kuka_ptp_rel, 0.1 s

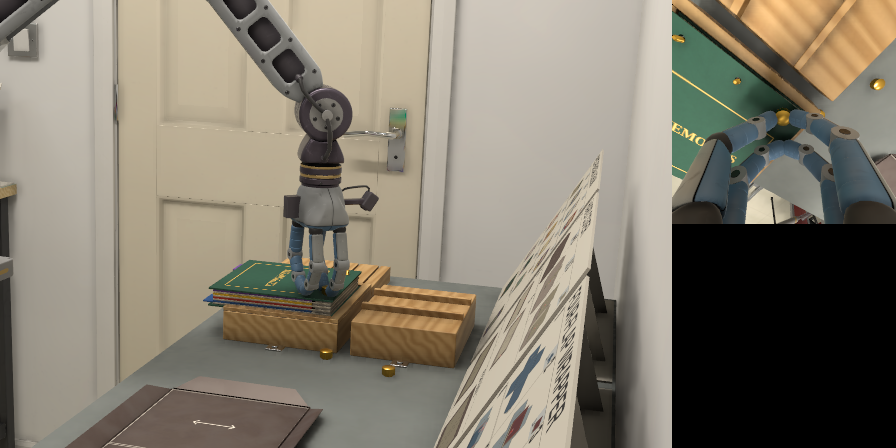R joints 67 43 98 0 40 73, 488 -539 908, -1 0 -100, -75 -66 0, 10, tips 18 -14 146, 18 13 146, -18 4 143, -18 -5 143. Torso joints 461. Camera -889 -939 1304, 94 26 -21, 27 -96 4

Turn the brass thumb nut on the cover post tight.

PTP_REL {A1 -0.08, A2 -0.05, A3 0.10, A4 -0.03, A5 0.02, A6 2.88}
GRIP(0.0)
